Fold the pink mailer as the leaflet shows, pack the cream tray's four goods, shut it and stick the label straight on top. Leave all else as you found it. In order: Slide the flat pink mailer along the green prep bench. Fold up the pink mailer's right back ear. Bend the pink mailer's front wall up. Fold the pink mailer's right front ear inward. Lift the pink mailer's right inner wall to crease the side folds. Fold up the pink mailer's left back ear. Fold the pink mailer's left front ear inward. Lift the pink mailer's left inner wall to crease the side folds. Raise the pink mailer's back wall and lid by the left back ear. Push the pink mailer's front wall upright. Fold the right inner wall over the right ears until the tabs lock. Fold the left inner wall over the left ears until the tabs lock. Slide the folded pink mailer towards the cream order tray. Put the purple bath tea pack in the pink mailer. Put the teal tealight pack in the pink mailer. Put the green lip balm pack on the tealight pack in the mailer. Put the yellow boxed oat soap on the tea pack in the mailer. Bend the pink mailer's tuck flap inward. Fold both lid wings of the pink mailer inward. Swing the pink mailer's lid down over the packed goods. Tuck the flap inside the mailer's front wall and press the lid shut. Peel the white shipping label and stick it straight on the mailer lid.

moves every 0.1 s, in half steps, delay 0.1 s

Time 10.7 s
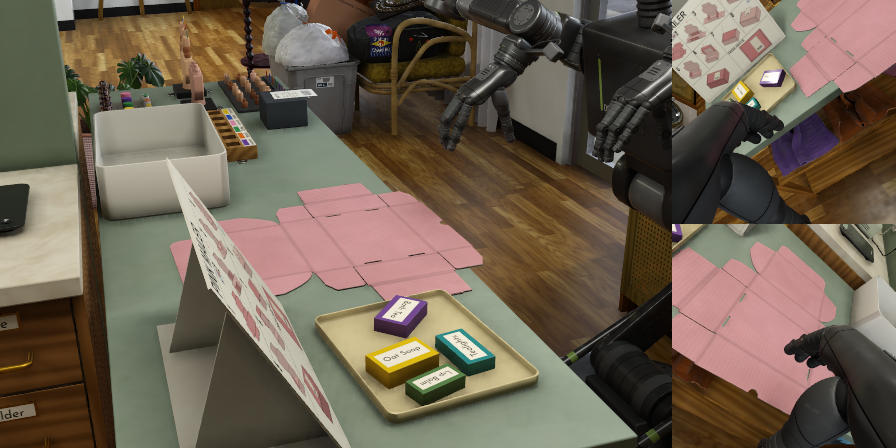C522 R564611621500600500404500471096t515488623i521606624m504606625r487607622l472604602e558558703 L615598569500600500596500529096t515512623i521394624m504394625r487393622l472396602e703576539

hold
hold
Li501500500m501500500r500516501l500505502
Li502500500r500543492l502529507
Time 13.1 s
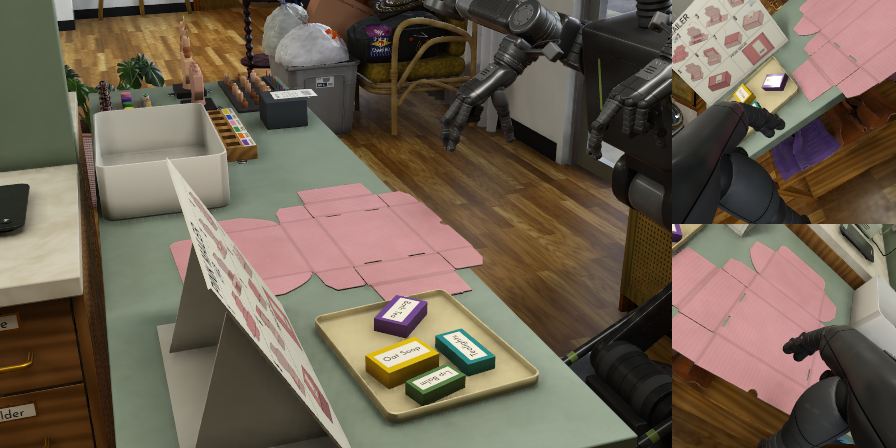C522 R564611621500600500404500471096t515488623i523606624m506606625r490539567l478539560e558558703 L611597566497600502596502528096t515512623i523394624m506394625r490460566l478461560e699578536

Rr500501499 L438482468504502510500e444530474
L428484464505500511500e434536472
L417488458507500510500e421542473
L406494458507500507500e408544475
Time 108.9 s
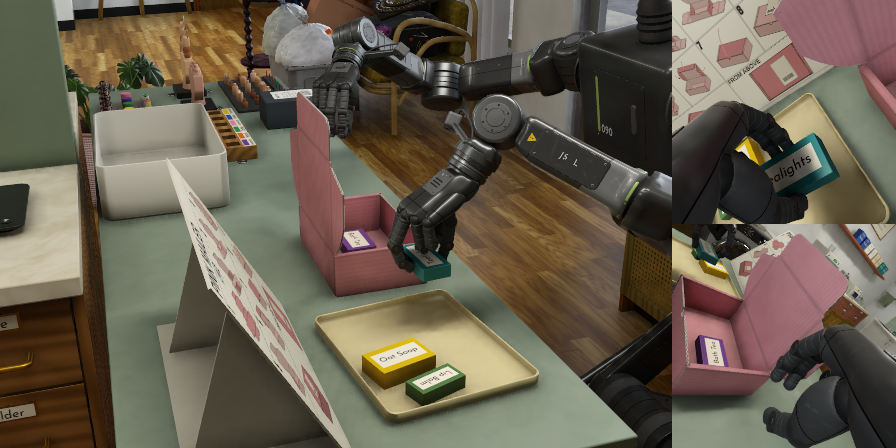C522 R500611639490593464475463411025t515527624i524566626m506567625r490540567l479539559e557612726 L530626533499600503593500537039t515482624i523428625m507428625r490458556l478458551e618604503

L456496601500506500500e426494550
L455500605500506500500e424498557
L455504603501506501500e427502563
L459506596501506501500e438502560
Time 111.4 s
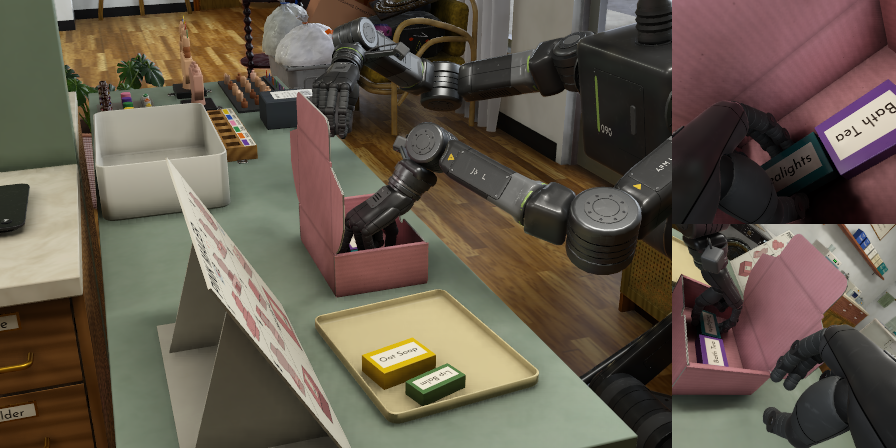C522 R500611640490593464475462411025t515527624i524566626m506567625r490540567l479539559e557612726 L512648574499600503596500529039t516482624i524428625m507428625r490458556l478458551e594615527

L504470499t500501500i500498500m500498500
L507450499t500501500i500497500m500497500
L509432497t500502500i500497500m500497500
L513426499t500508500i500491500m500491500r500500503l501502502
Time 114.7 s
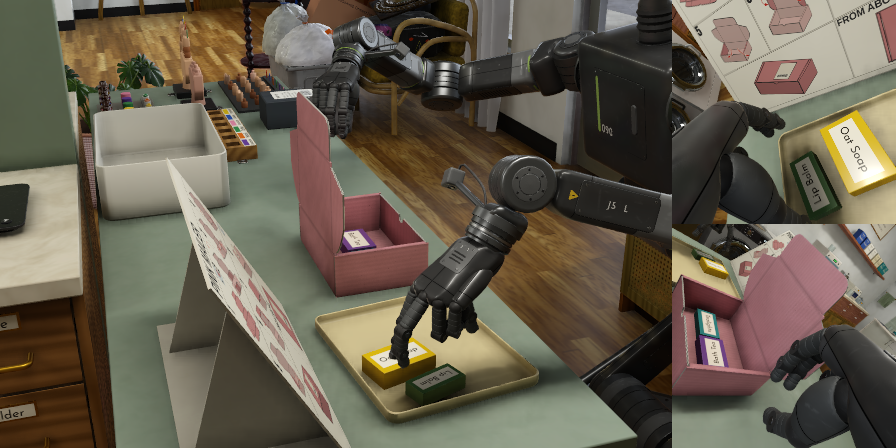C522 R500610639490593464475463411025t515527624i524566626m506567625r490540567l479539559e557612726 L532633485496600506582500558096t515512623i524394624m506394625r490460566l479461559e631603498

L501496501
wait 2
L503514500500498500500t500495501i500509501m500507500
L503530500t500489501i500515501m500512500
L503542500t500489501i500514501m500513501
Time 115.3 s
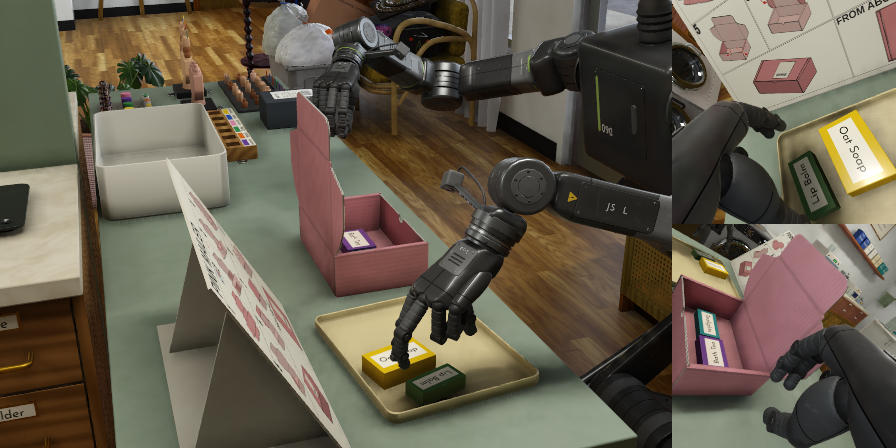C522 R500610639490593464475462411025t515527624i524566626m506567625r490540567l479539559e557612726 L532636485496600506581500559090t515507624i524403625m506400625r490460566l479461559e631604498

L501544501t500487500i500512500m500513500
L501542501t500488500i500505500m500511500
L501538501t500495500i500504500m500505500
L501530501t500499500i500501500
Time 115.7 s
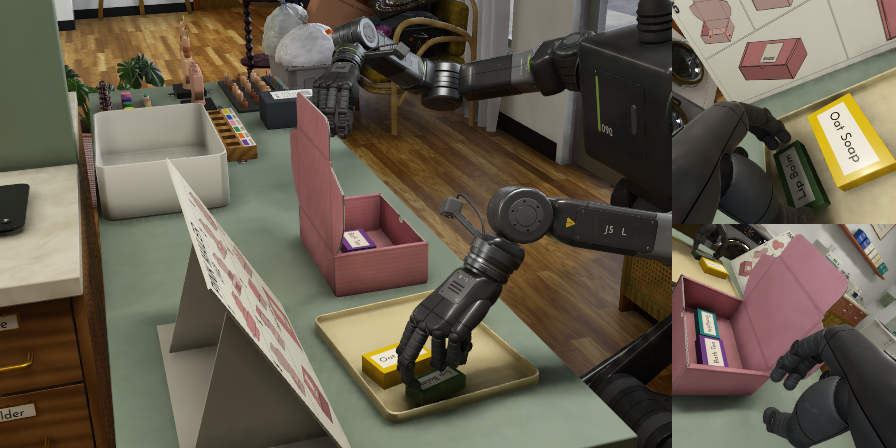C522 R500610639490593464475463411025t515527624i524566626m506567625r490540567l479539559e557612726 L532644484496600506581500558065t515493624i524414625m506414625r490460566l479461559e632607498

L501524501t500495500i500503500m500502500r500500499
L503522500t500489500i500504500m500504500r500500497l500499498
Lt500488500i500506500l501500497
Lt501487500m500506499r500500497l501499497
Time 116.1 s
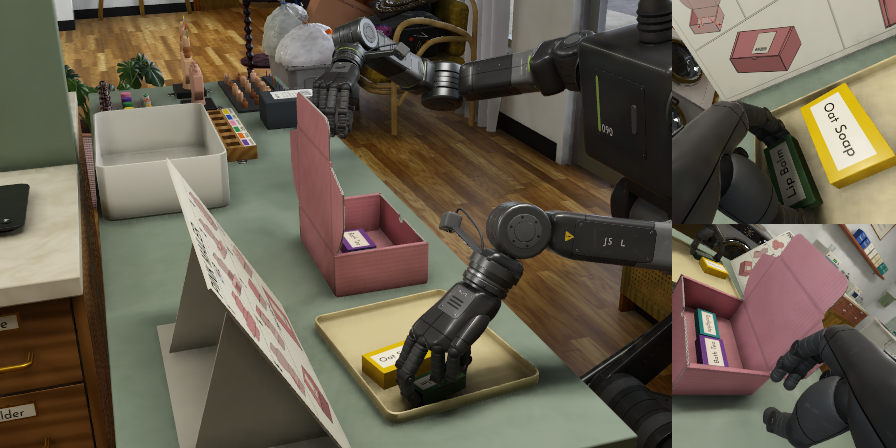C522 R500611639490593464475463411025t515527624i524566626m506567625r490540567l479539559e557612726 L532648484496600506581500559068t515495624i524413625m506412625r490460564l478461558e632609499

Lt501486500i499507500r500500497l501499498
Lm500507499r500500497l500500498
Lt501486500r500500497l500500498
hold
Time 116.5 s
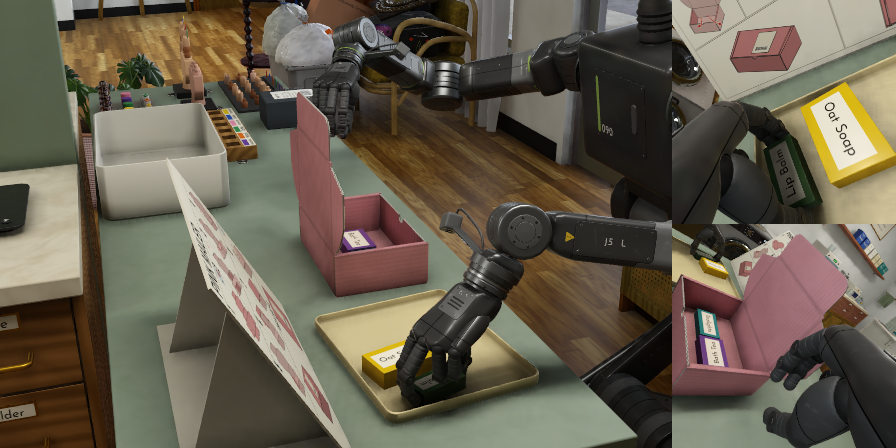C522 R500610639490593464475462411025t515527624i524566626m506567625r490540567l479539559e557612726 L532648484496600506581500559067t515495624i524413625m506413625r490460560l479460555e633609499

L501498501r500499497l500499498
L501494501
L501482501
L501454501r500499498l500499498
L501434501
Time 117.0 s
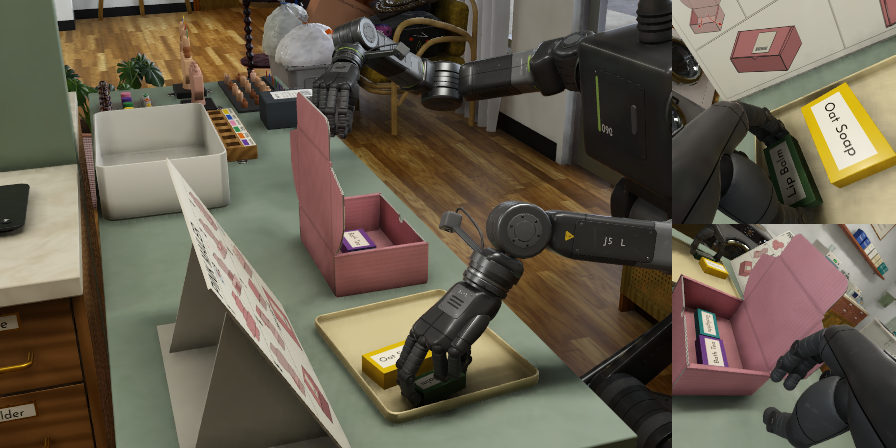C522 R500611639490593464475463411025t515527624i524566626m506567625r490540567l479539559e557612726 L532647484496600506581500558067t515494624i523413625m506413625r490459558l478459553e632609499

L503448503
Lr499498499
hold
L500498500
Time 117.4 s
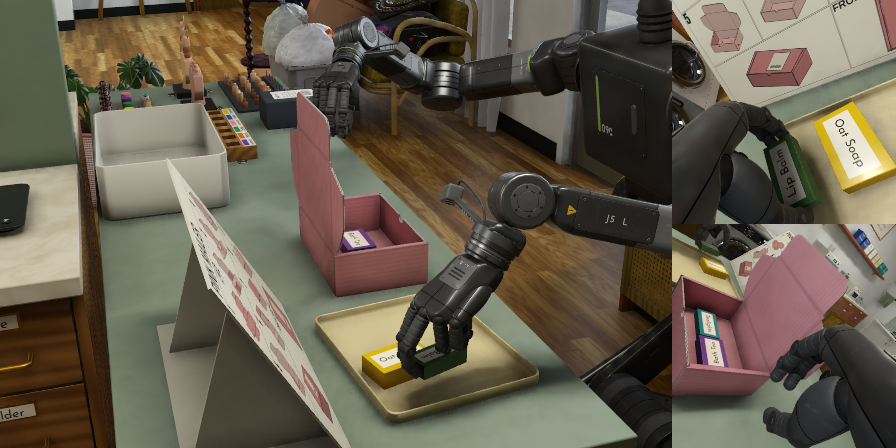C522 R500610639490593464476462411025t515527624i524566626m506567625r490540567l479539559e557612726 L532638485496600506581500558067t515494624i523413625m506413625r490458556l478458551e632606498

hold
L500488523500502500500e496492499
L493472562500508500500e490490501
L487460596500510500500e477492505
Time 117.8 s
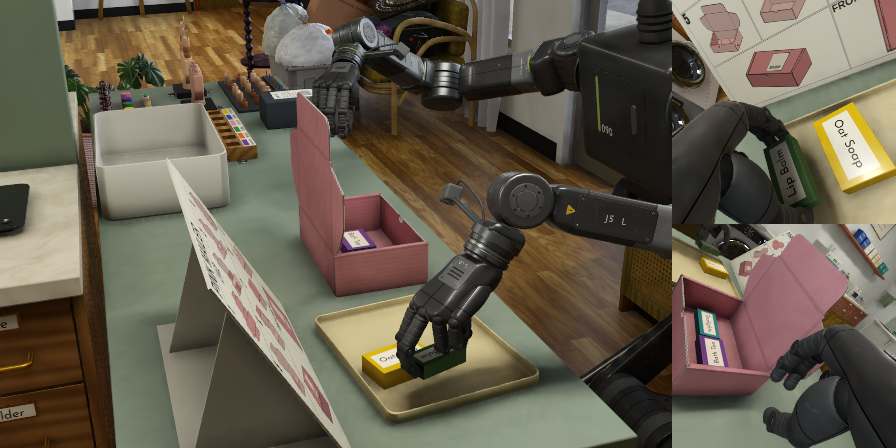C522 R500611639490593464475463411025t515527624i524566626m506567625r490540567l479539559e557612726 L532638486496600506581500558067t515494624i523413625m506413625r490457556l478458551e631605498

L484458607500512500500e470494509
L483464606500512500500
L483466603500512500500
L482472604500512500500
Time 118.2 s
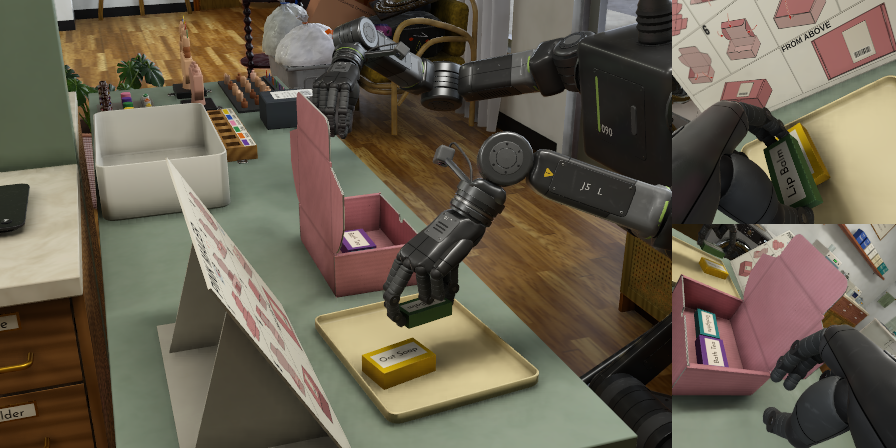C522 R500610639490593464475462411025t515527624i524566626m506567625r490540567l479539559e557612726 L528630506496600506586500551067t515494624i523413625m506413625r490457556l478458551e626604500

L482476602500512500500
L480482603501510499500
L480488603501510499500
L479492607500512500500e446498533
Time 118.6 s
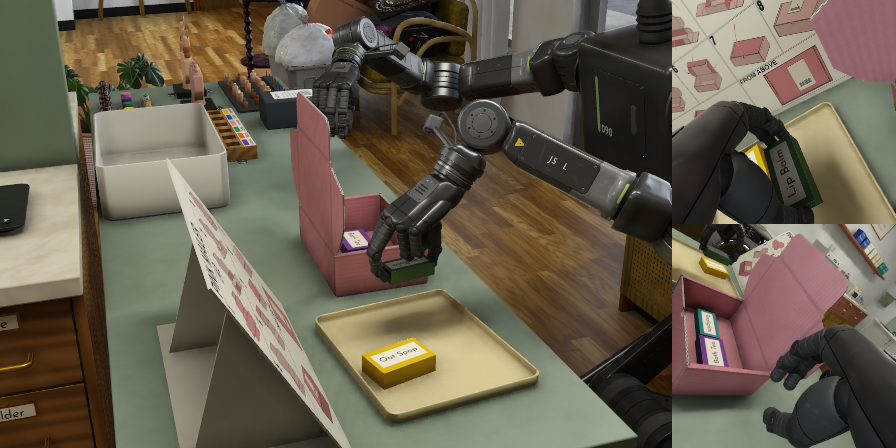C522 R500611639490593464475463411025t515527624i524566626m506567625r490540567l479539559e557612726 L524626528497600506590500544067t515494624i523413625m506413625r490457556l478458551e616604504

L477496609500512500500e444496537
L474500611501512501500
L471502614501512501500
L473506607500512500500
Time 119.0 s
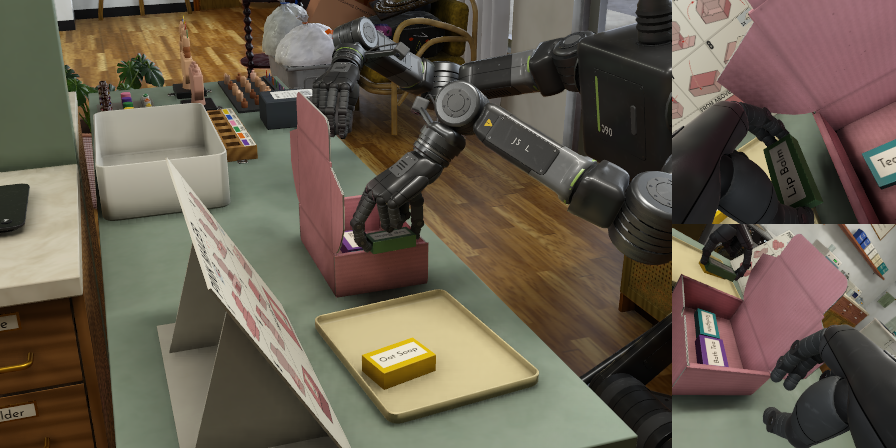C522 R500611639490593464475462411025t515527624i524566626m506567625r490540567l479539559e557612726 L519625550497600507593500537067t515494624i523413625m506413625r490457556l478458551e604604513

L476506590500510500500
L482518568500508500500
L487534544
L494552525501502501500e496522513
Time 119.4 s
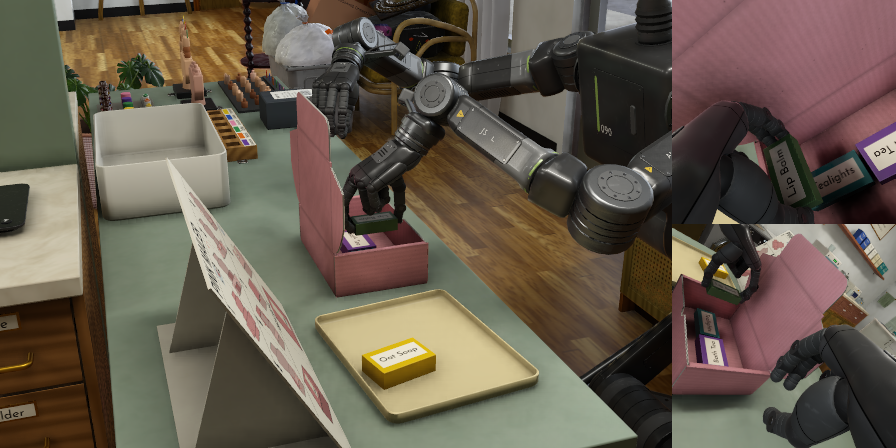C522 R500611640490593464475462411025t515527624i524566626m506567625r490540567l479539559e557612726 L513627570498600507596500530067t515494624i523413625m506413625r490457556l478458551e594605523

L497560514
L500554506
L501540501
L503526500
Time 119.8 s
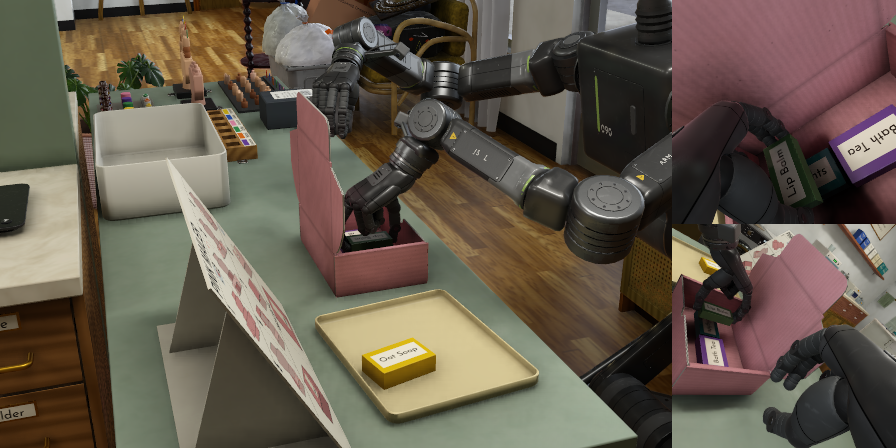C522 R500611640490593464475462411025t515527624i524566626m506567625r490540567l479539559e557612726 L512640574498600507596500529067t515494624i523413625m506413625r490457556l478458551e594612525

L501516499
L501506499
hold
hold
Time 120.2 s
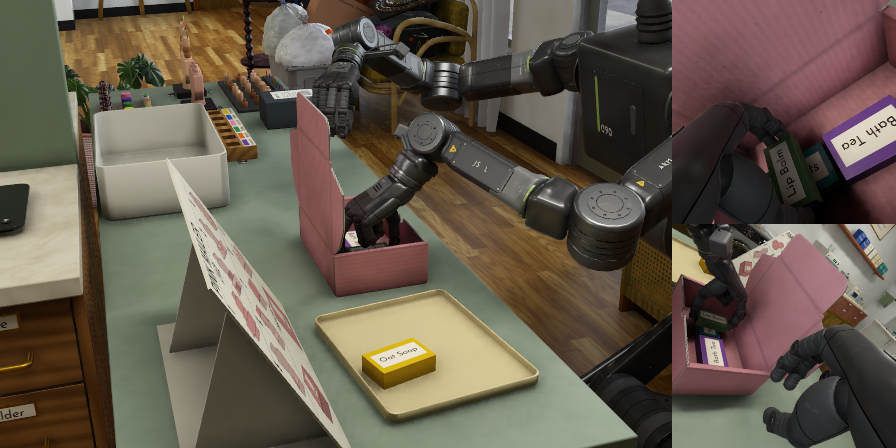C522 R500610640490593464475462411025t515527624i524566626m506567625r490540567l479539559e557612726 L512643574498600507596500529067t515494624i523413625m506413625r490457556l478458551e594613525

L501498499t500493500i500504500m500503500
L501494499t500501500i500501500m500501500
L501484499i500499500m500499500
L504468499t500501500i500498500m500498500
L509438497t500501500i500497500m500497500
L514416492499502501500t500502500i500497500m500497500
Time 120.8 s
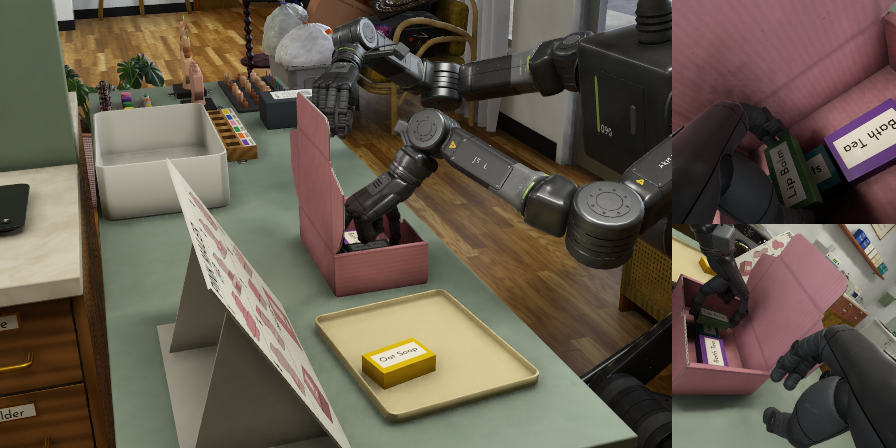C522 R500611640490593464475462411025t515527624i524566626m506567625r490540567l479539559e557612726 L512639574498600507596500529071t515497624i524411625m506411625r490457556l478458551e593610525

L524428476496516501500t500507500i500492500m500492500r500502504l500501503
L532460458493530501500t500509500i500491500m500490500r500501504e535478455
L538482433491538503500i500492500r500502507l501502506e556488437
L539488414491540503500e570494432
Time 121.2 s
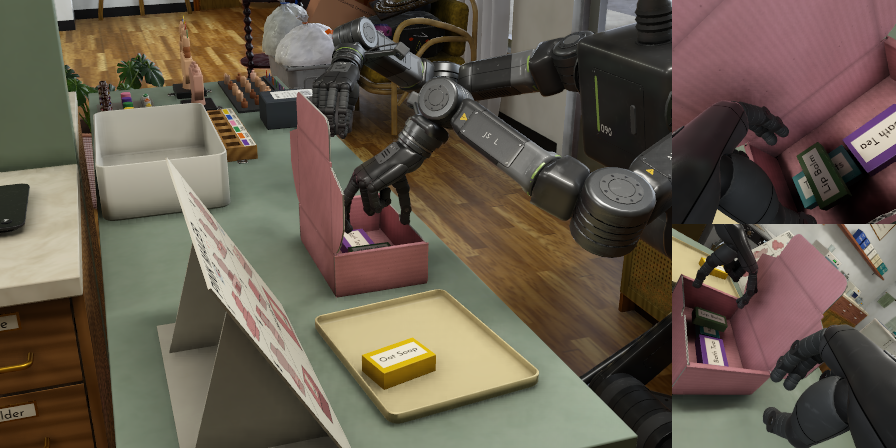C522 R500611640490593464475462411025t515527624i524566626m506567625r490540567l479539559e557612726 L516628570498600504598502518085t515503624i524403625m506403625r490458559l478459553e596606520

L538490402491540503500r500500504l500500503e577498436
L535490393491540503500r500500502l500500502e580494442
L528494394491540503500r500500502
L518496398491538503500
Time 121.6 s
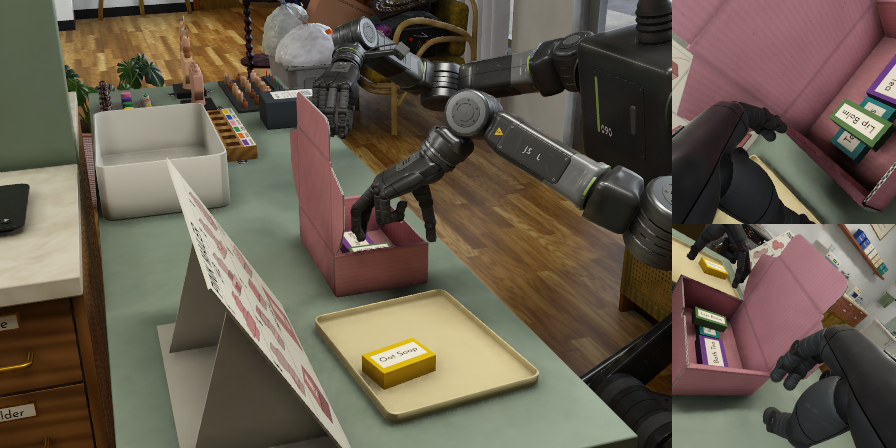C522 R500610639490593464476462411025t515527624i524566626m506567625r490540567l479539559e557612726 L523626550496600499599504490092t515507624i524399625m506400625r490459564l478460558e612604507

L508498411493538504500l501500501
L501500418490540504500r500501501
L497502422490540504500
L497504425490540504500r500500501
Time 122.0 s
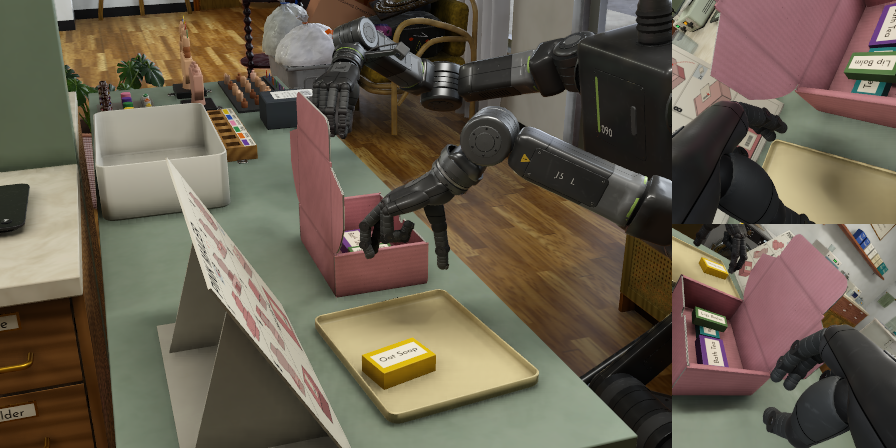C522 R500611639490593464475462411025t515527624i524566626m506567625r490540567l479539559e557612726 L525626530492600495592505462092t515507624i524399625m506400625r490459565l479461559e621604502

L497506425490540504500
L495508426490540504500
L494510428490540504500
L494514428489540503500
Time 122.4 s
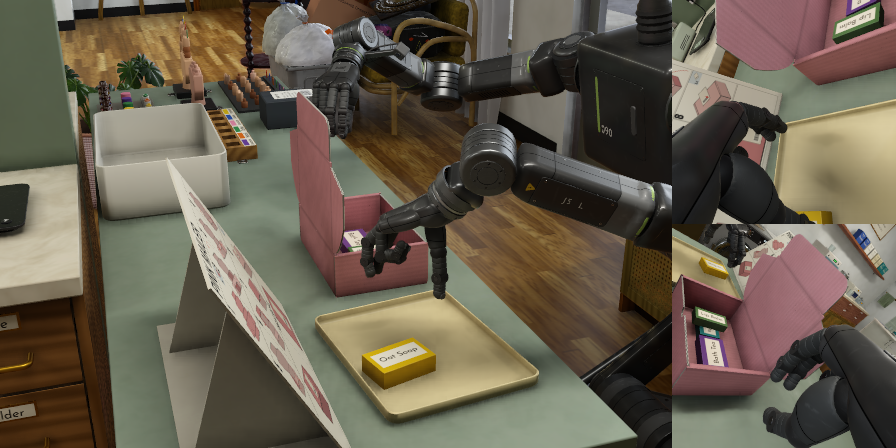C522 R500610639490593464475462411025t515527624i524566626m506567625r490540567l479539559e557612726 L524628512487599491576504435092t515507624i524399625m506400625r490460566l479461559e619603503

L493516429489540503500
L491516433490536504500
L495508457494524503500
hold
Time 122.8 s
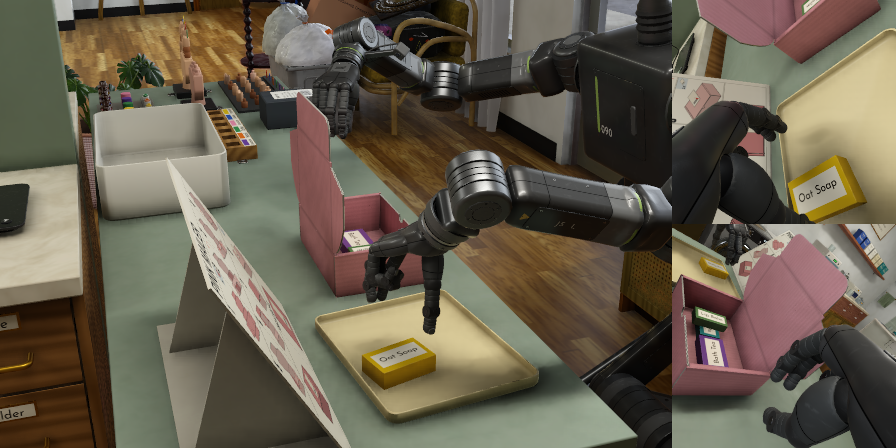C522 R500611639490593464475463411025t515527624i524566626m506567625r490540567l479539559e557612726 L522631499483598489558501418092t515507624i524399625m506400625r490460566l479461559e612601506

L503498500
hold
hold
hold
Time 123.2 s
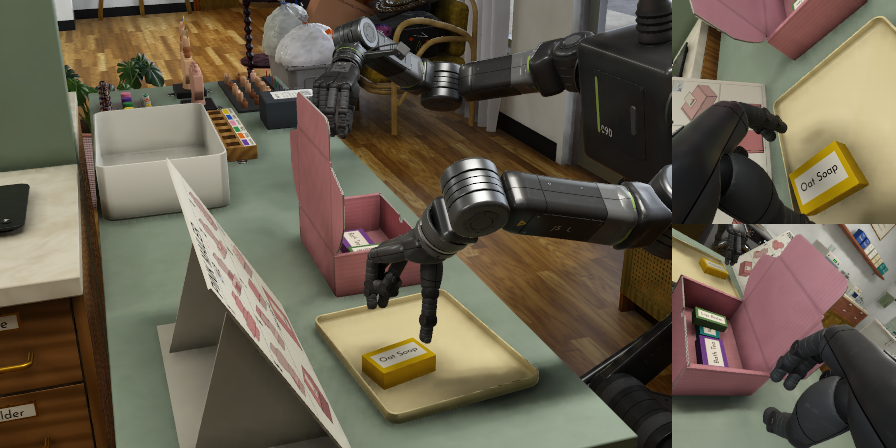C522 R500610639490593464475462411025t515527624i524566626m506567625r490540567l479539559e557612726 L521631497482598489554500416092t515507624i524399625m506400625r490460566l479461559e610600507

L500514497499502501500t500496500i500503500m500503500
L497530494499504501500t500491500i500508500m500509500
L499540496500504500500t500487500i500512500m500512500
L500542500t500488500i500511500m500512500
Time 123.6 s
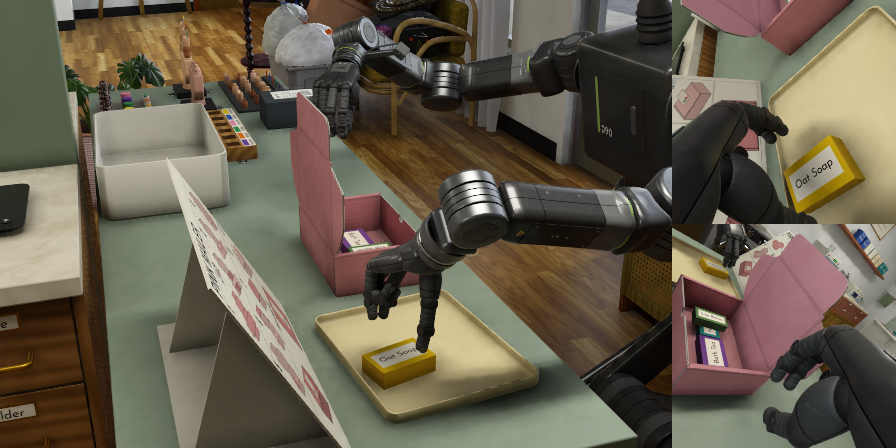C522 R500611639490593464475463411025t515527624i524566626m506567625r490540567l479539559e557612726 L521637497481598489552500415075t515498624i524408626m506408625r490460566l479461559e609602508

L501542501t500488500i500511500m500512500
L501538501t500487500i500511500m500512500
L503530500t500499500i500502500m500503500e501508501
L504522501t500496500i500501500m500502500r500500499l500500499e501504501
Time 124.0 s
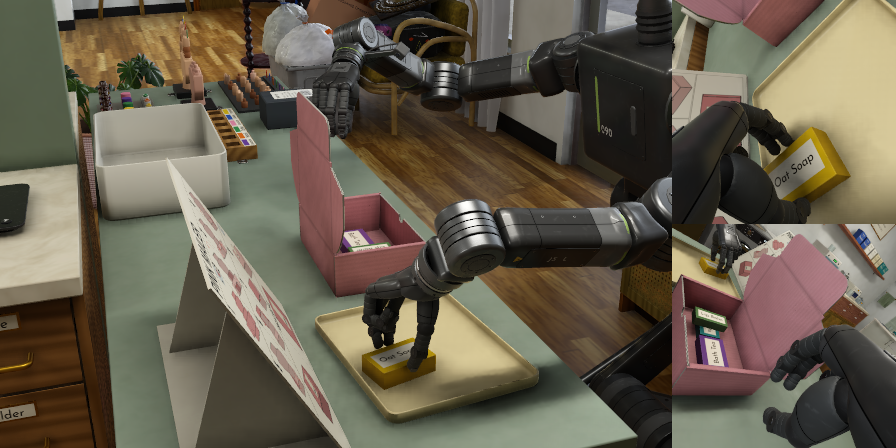C522 R500610639490593464476462411025t515527624i524566626m506567625r490540567l479539559e557612726 L521645497481598489552500415052t515487624i524419626m506420625r490460566l479461559e609605509

L503512500t501491499i500502499m500503499r500500497l500500497
Lt501488499i500505500m500505499
Lr500500497
Lt500489499i499506500m500507499r500500497l501499498
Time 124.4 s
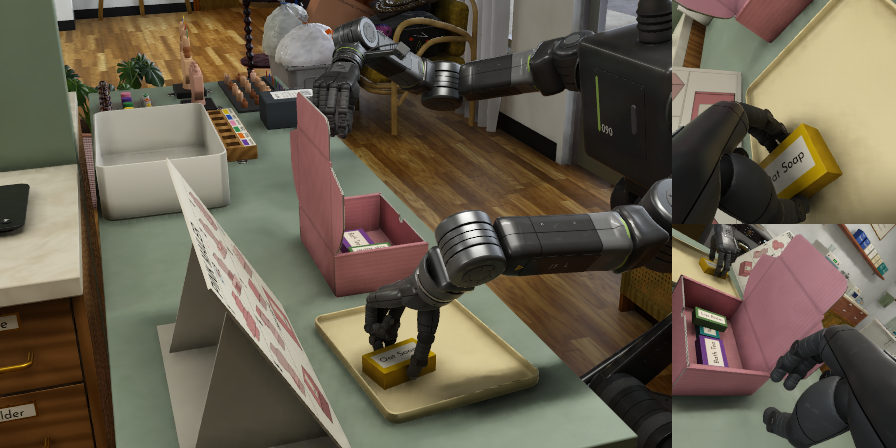C522 R500610639490593464475462411025t515527624i524566626m506567625r490540567l479539559e557612726 L521647496481598489552500415050t515484624i524420626m506420625r490460563l479460557e610606509

Ll501499498
Lr500500497l501499498
Lt501488498l500500498
Lr500499497l500500498
L501494501
L501482501t500489499r500499498l500499498
L501454501
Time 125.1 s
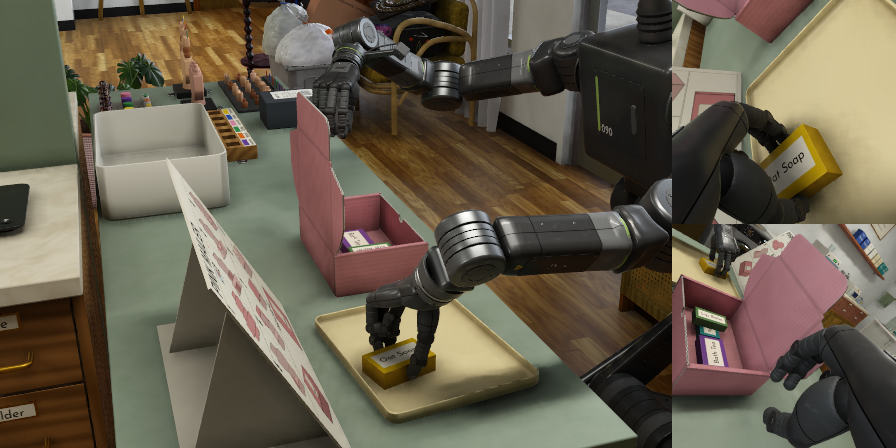C522 R500611639490593464475463411025t515527624i524566626m506567625r490540567l479539559e557612726 L521646496482598489552500415049t515484624i523420626m506421625r490459558l479459553e609605509

L503434500r500499498
L504448501
L503476503
Lr499499499
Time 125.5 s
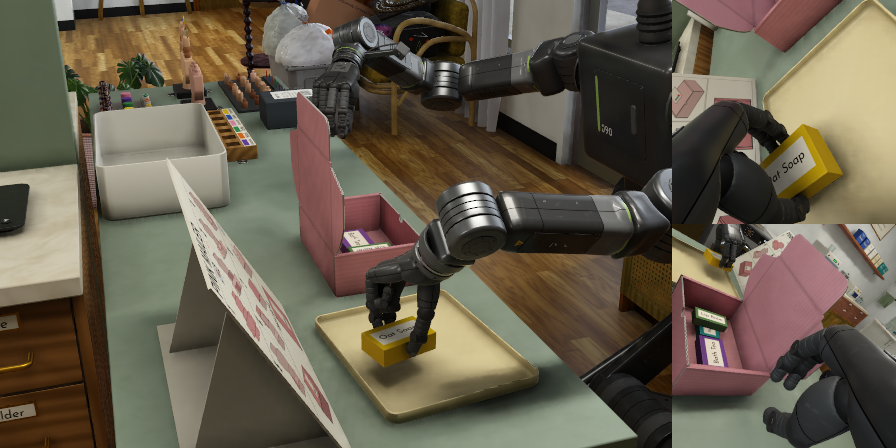C522 R500610639490593464476462411025t515527624i524566626m506567625r490540567l479539559e557612726 L521637496481598489552500415049t515485624i523420626m506421625r490458556l478459551e609602508

hold
hold
L504482535500486500500
L505468568500472500500
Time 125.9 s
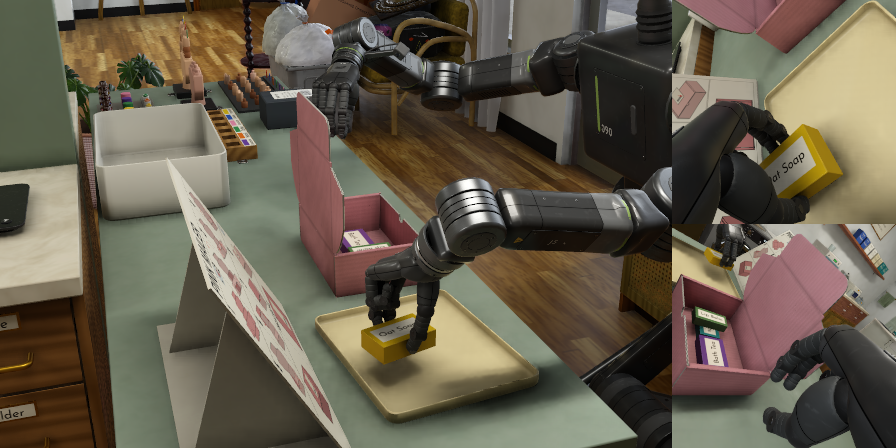C522 R500611639490593464475463411025t515527624i524566626m506567625r490540567l479539559e557612726 L521637496482598489552500415049t515485624i523420626m506421625r490457556l478458551e609601508

L507460591500464500500
L507460599500462500500e534500481
L506464603501462501500e519492488
L504468602501460501500
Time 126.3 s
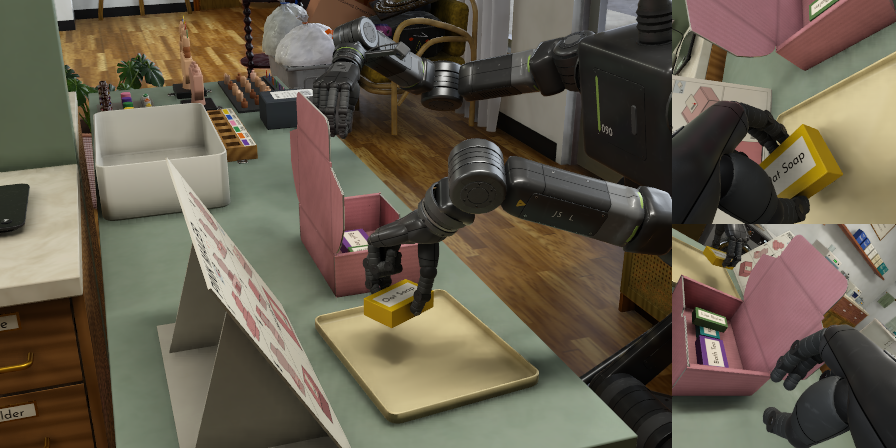C522 R500610639490593464476462411025t515527624i524566626m506567625r490540567l479539559e557612726 L522629515485598483573499431049t515485624i523420626m506421625r490457556l478458551e618603503

L504474605501458501500
L504482605501460499500
L500488606501460499500
L493494607501460501500
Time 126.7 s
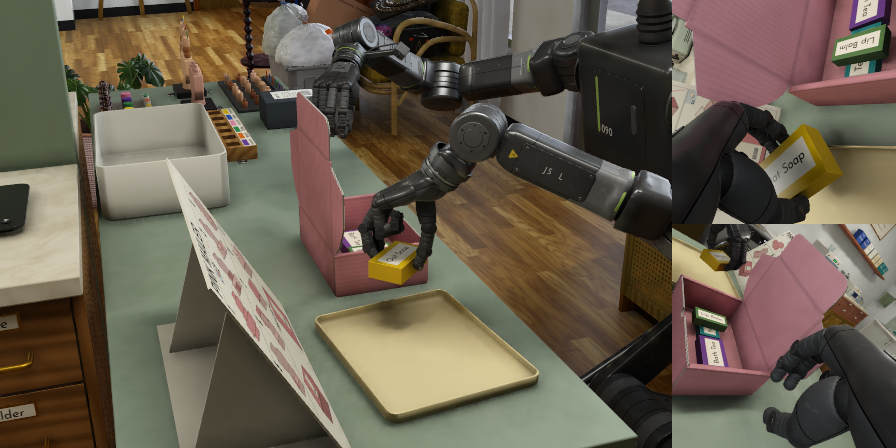C522 R500610639490593464475462411025t515527624i524566626m506567625r490540567l479539559e557612726 L522625536490598480589500455049t515485624i523420626m506421625r490457556l478458551e614602505

L486498612501460501500
L479498613500458500500
L471498614501458499500e408488578
L467500613500460500500
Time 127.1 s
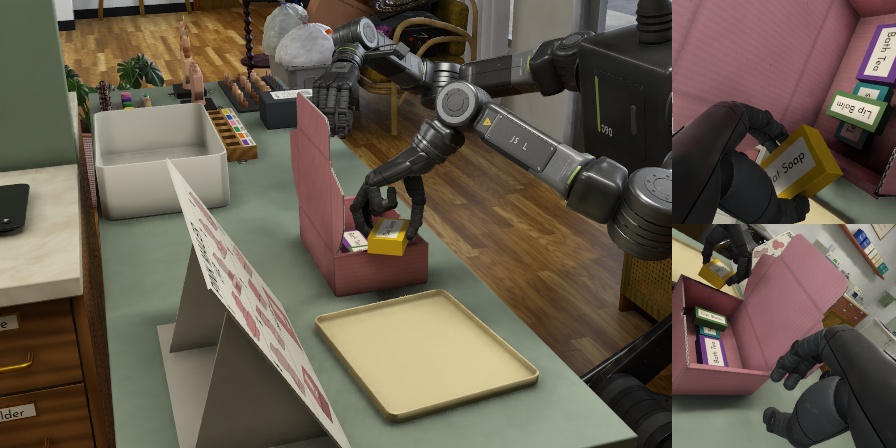C522 R500611639490593464475463411025t515527624i524566626m506567625r490540567l479539559e557612726 L519625557495598478598500479049t515485624i523420626m506421625r490457556l478458551e602602513

L465500607500460500500
L463500606500460500500
L465502598500460500500
L466506589500460500500
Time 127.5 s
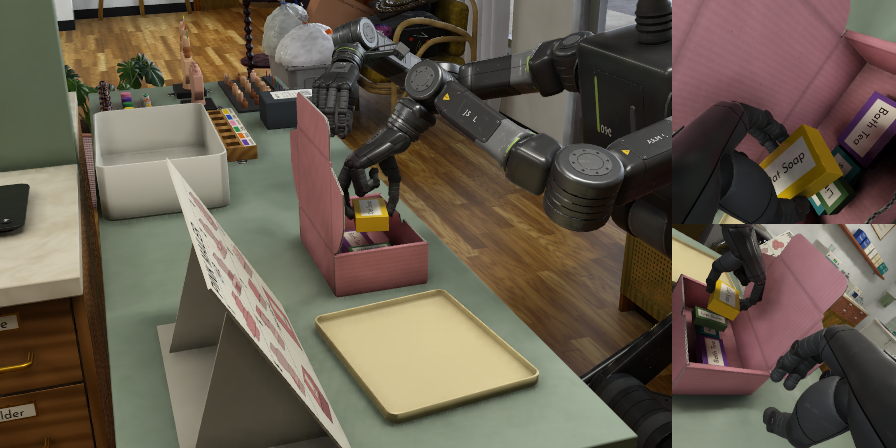C522 R500611640490593464475462411025t515527624i524566626m506567625r490540567l479539559e557612726 L512626580502598478600499508049t515485624i523420626m506421625r490457556l478458551e585600534

L473530573500470503500
L482566551500486503500e485524556
L493576527e497532528
L498552507
